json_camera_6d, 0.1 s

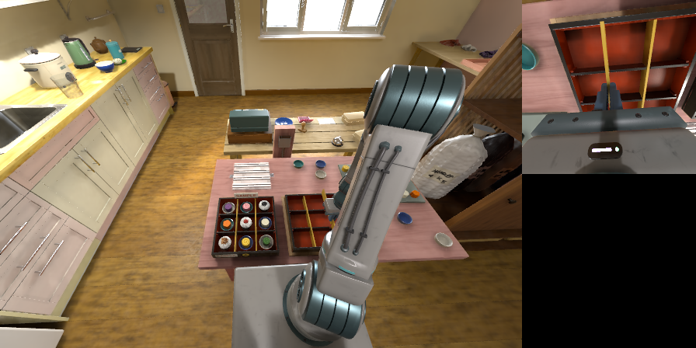R 293 180 758, 0 63 78, -100 3 -2, 3. Base. Camera 1570, 0 -66 -75
{"arm": {"position": [0.293, 0.180, 0.758], "rotation": [0.038, 0.778, -0.628, -0.999, 0.030, -0.023], "gripper": 0.003}, "base": [0.000, 0.000, 0.000]}

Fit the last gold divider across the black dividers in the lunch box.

{"arm": {"position": [0.293, 0.187, 0.764], "rotation": [0.038, 0.778, -0.628, -0.999, 0.030, -0.023], "gripper": 0.000}, "base": [0.000, 0.000, 0.000]}
